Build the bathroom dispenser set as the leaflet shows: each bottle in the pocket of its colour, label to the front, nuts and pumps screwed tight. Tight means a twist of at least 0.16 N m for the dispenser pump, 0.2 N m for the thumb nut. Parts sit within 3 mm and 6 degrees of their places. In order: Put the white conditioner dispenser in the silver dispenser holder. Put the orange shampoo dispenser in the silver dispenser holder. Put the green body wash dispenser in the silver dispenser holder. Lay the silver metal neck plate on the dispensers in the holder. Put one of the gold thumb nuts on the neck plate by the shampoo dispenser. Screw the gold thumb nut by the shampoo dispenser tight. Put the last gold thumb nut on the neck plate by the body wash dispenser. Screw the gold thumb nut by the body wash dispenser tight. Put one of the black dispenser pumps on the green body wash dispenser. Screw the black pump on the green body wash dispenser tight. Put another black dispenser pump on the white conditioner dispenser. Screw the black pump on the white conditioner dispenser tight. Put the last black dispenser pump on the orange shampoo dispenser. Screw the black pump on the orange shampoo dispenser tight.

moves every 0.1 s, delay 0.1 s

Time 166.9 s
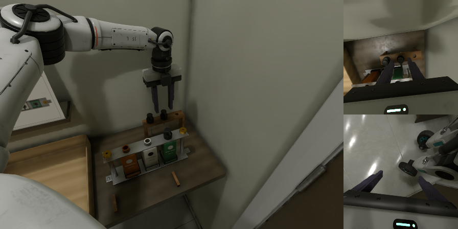C540 R539727144471594520510482598128e528596142 L490607381500600500591500541048e435524331 E532540

hold
L499500500
hold
hold
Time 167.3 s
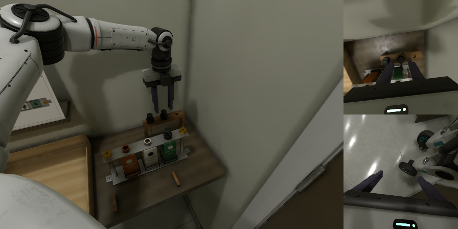C540 R539727144471594520510482598128e528596142 L489607381500600500591500540048e435524331 E532540

hold
L500509500
L499517500
L499519500
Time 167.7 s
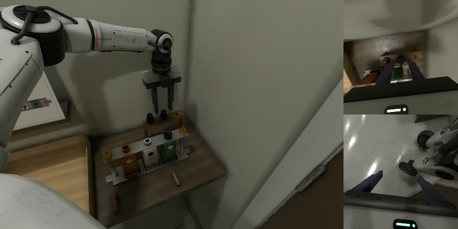C540 R539727144471594520510482598128e528596142 L489610381500600500592500540048e435526331 E532540

L500515500500501500500
L500512500
L500510500
L500506500
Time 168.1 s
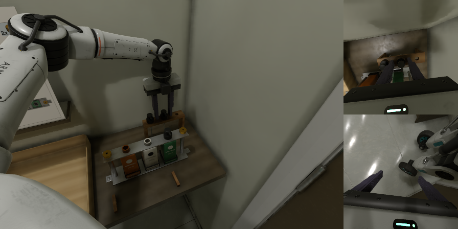C540 R539727144471594520510482598128e528596142 L489616381500600500592500540048e436528332 E532540

hold
hold
hold
hold
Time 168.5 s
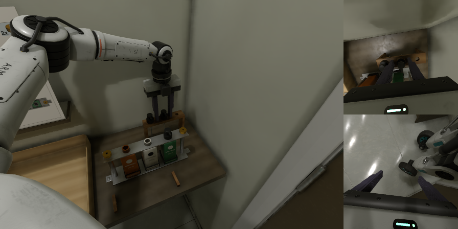C540 R539727144471594520510482598128e528596142 L489617381500600500592500540048e436528332 E532540

L500500500500500500460
L500500500500500500460
L500500500500500500460
L500500500500500500464
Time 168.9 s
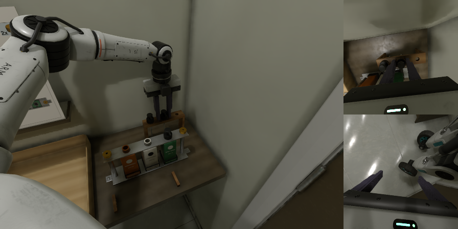C540 R539727144471594520510482598128e528596142 L489617381500600500592500540030e436528332 E532540

hold
hold
L500494500
L500485500
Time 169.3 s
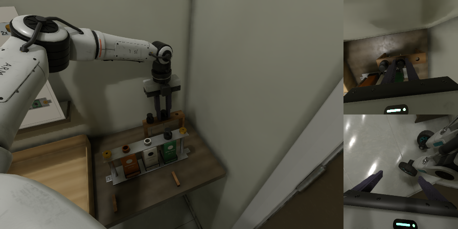C540 R539727144471594520510482598128e528596142 L489616381500600500592500539030e435528332 E532540

L500475500
L500467500
L500459500
L500453500
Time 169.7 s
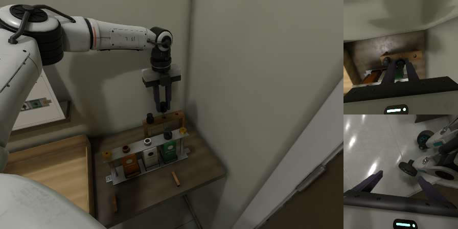C540 R539727144471594520510482598128e528596142 L489602381500600500592499540030e434522330 E532540

L499452495
L496455486
L492463475500499500500
L487473464500498500500
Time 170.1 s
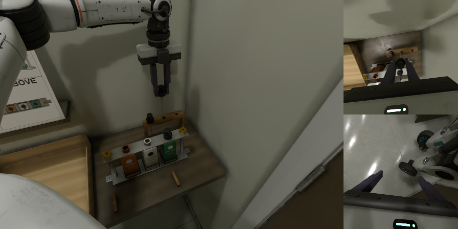C540 R539727144471594520510482598128e528596142 L487582375501600501592499540030e428514327 E532540

L485482457499498501500
L485488453e469493486
L485494453498499500500e469497486
L485499454499498500500
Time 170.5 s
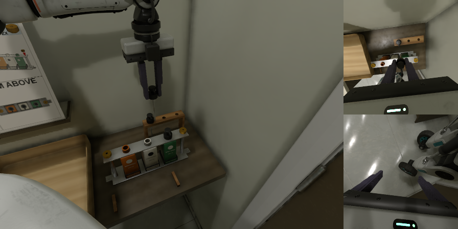C540 R539727144471594520510482598128e528596142 L481576355500600501591499542030e414512320 E532540

L487505462
L492511474
L496512486
hold
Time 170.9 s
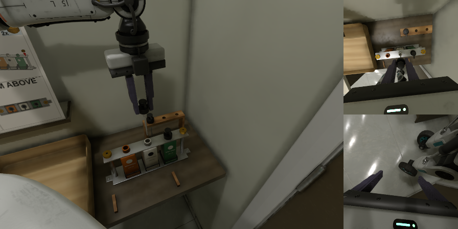C540 R539727144471594520510482598128e528596142 L477579343500600501590499543030e406514317 E532540

L500502499499500500500
hold
hold
hold
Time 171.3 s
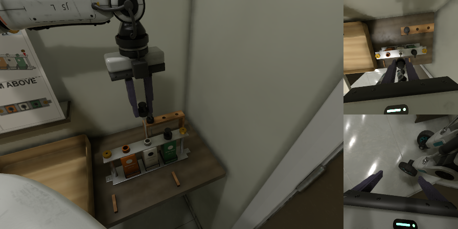C540 R539727144471594520510482598128e528596142 L477580343500600500590500543030e406515318 E532540

hold
hold
L500516500501500500500
L500533500
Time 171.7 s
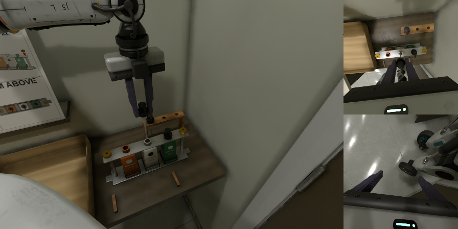C540 R539727144471594520510482598128e528597142 L477583343500600501590500543030e406516318 E532540

L500541501
L500541501e500518506
L500538500
L500534499
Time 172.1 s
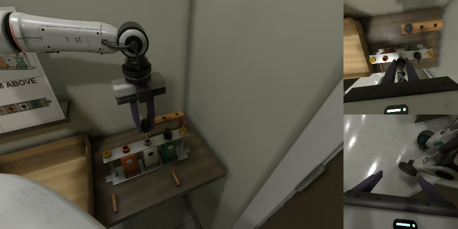C540 R539727144471594520510482598128e528596142 L477600343500600501590500543030e406522320 E532540

L500526500
L500518500
L500509500
hold
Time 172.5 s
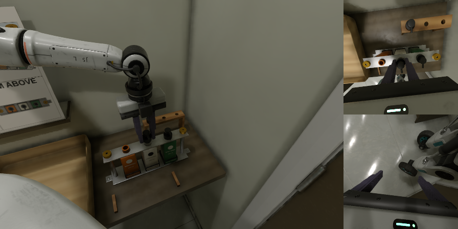C540 R539727144471594520510482598128e528596142 L477609343500600501590500543030e407525321 E532540

hold
hold
hold
hold
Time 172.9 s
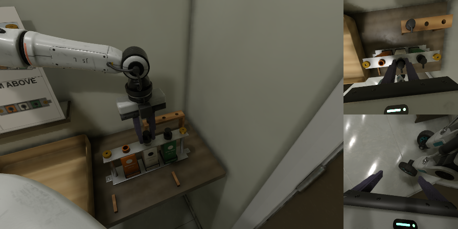C540 R539727144471594520510482598128e528596142 L477609343500600501590499543030e406525321 E532540

hold
L501503500
L501505500
L500506500
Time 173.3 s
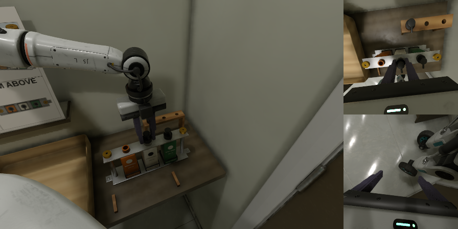C540 R539727144471594520510482598128e528596142 L477610343500600501590500543030e407525322 E532540

L500505500
L500503500
hold
hold
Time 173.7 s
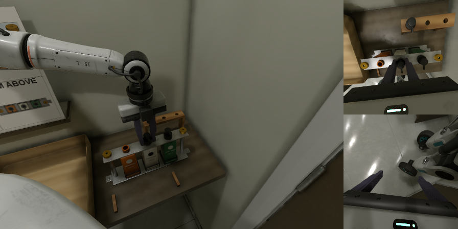C540 R539727144471594520510482598128e528596142 L477611343500600501590500543030e407526322 E532540

hold
hold
L500501500501521500500
L500501500501542500500
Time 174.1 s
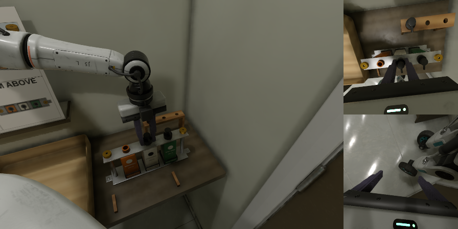C540 R539727144471594520510482598128e528596142 L477612343500600501595499531030e407526322 E532540

L500501500500549500500
L500501500500550500500
L500501500500550500500
L500501500500550500500e500500500
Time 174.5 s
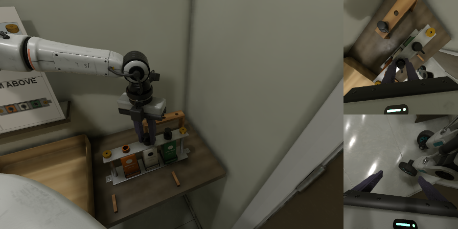C540 R539727144471594520510482598128e528596142 L477612343501600501590500457030e406528322 E532540

L500501500500550500500
L500501500500550500500
L500501500500550500500
L500501500500550500500e500500500
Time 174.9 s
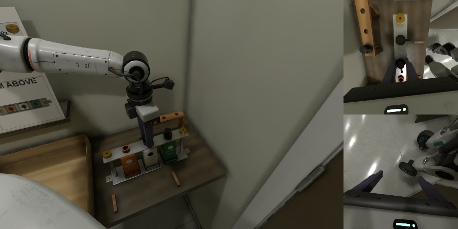C540 R539727144471594520510482598128e528597142 L477612343501600500535500406030e406529322 E532540

L500501500500550500500
L500501500500550500500
L500501500500550500500
L500501500500550500500e500499500
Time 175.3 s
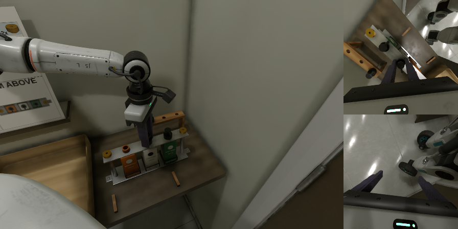C540 R539727144471594520510482598128e528596142 L477612343500600500460500408030e406529322 E532540

L500501500500550500500
L500501500500550500500
L500501500500550500500
L500501500500550500500e502500501
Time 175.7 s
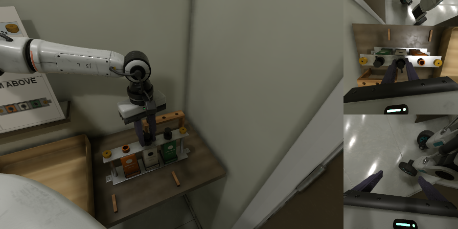C540 R539727144471594520510482598128e528596142 L477612343500600499408500462030e407530322 E532540

L500501500500550500500
L500501500500549500500
L500501500500549500500e500500500
L500501500500550500500
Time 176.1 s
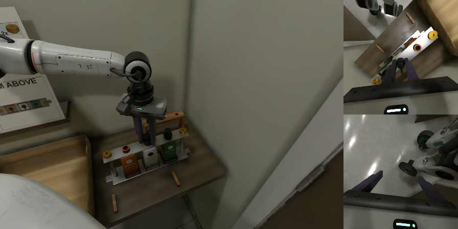C540 R539727144471594520510482598128e528596142 L477612343499600500407500536030e407530323 E532540

L500501500500550500500
L500501500500547500500
L500501500500529500500e501498500
L500501500500510500500
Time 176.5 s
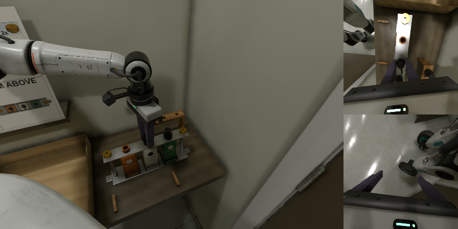C540 R539727144471594520510482598128e528596142 L477612343499600500446500584030e407530323 E532540

hold
hold
L500501500500499500531
hold
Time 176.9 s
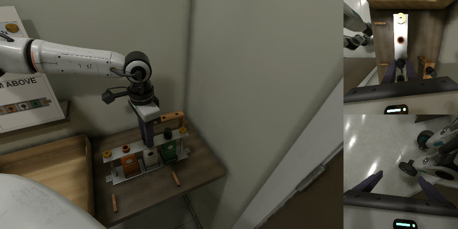C540 R539727144471594520510482598128e528596142 L477612343499600500447499585030e407530323 E532540

hold
hold
hold
L500500500500500500500
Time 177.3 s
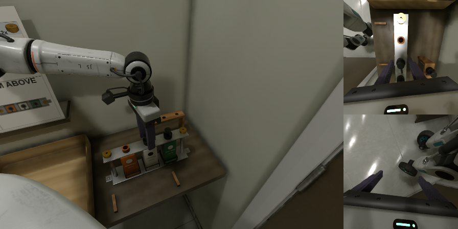C540 R539727144471594520510482598128e528596142 L477612343499600500447500584061e407530322 E532540

L500500500500496500500
L500500500500477500500
L500500500500457500500
L500499500500448500500
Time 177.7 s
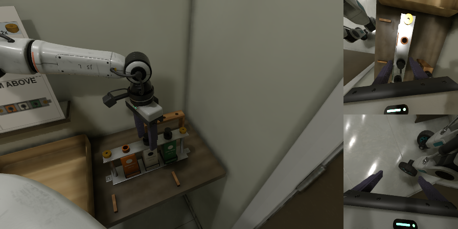C540 R539727144471594520510482598128e528596142 L477612343499600500421499562061e407530323 E532540

L500499500500447500500e501497500
L500500500500447500500
L501500500500446499500
L500500500500446499500e499499499
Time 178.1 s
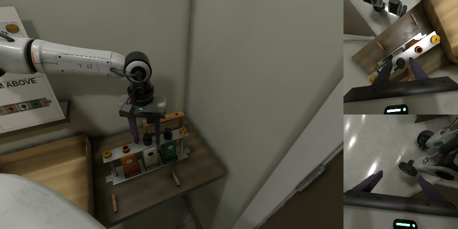C540 R539727144471594520510482598128e528596142 L477612343500600499401500484061e407530322 E532540

L500500500500447500500
L500500500500447500500
L500500500500446500500e499497499
L500500500500446500500
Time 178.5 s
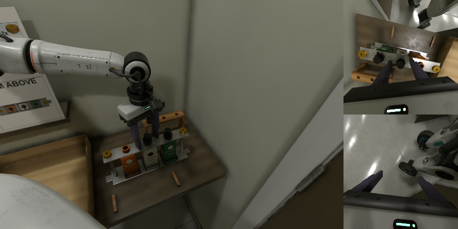C540 R539727144471594520510482598128e528596142 L477612343500600500444500417061e407529322 E532540

L500499500500447500500
L500500500500447500500
L500500500500446500500e501498500
L500500500500446500500
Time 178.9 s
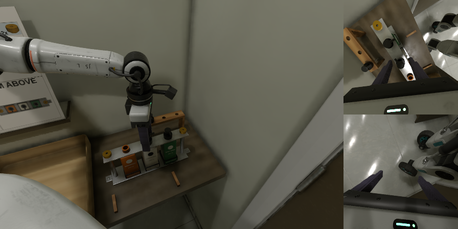C540 R539727144471594520510482598128e528596142 L477612343500600500523500403061e407528322 E532540

L500500500500447500500
L500500500500447500500e501497500
L500500500500450500500
L500500500500469500500
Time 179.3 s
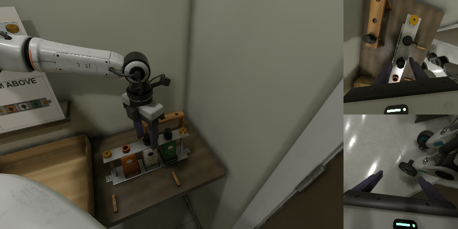C540 R539727144471594520510482598128e528597142 L477612343500600500586500449061e407528322 E532540

L500500500
hold
hold
L500500501500500500460
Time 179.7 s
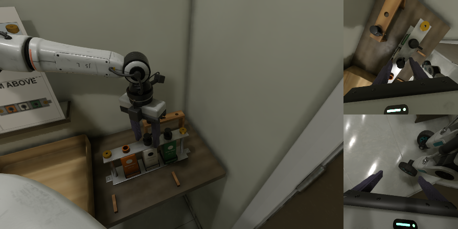C540 R539727144471594520510482598128e528597142 L477612343500600500590500456061e407528322 E532540

L500500501500500500460
L500500500500500500460
hold
L500500500500500500460
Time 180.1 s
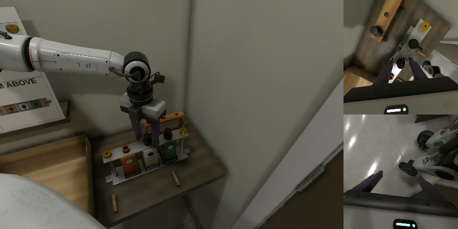C540 R539727144471594520510482598128e528597142 L477612343500600500590500457036e407528322 E532540

L500500500500500500464
hold
hold
L500500500500504500500
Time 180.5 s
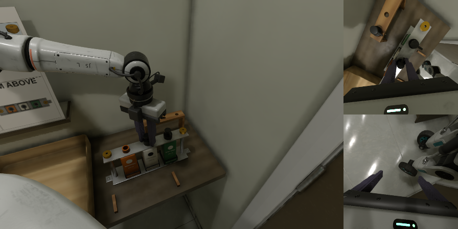C540 R539727144471594520510482598128e528597142 L477612343500600500590500457030e407528322 E532540

L500500500500523500500
L500500500500543500500
L500500500500552500500e500500500
L500500500500553500500
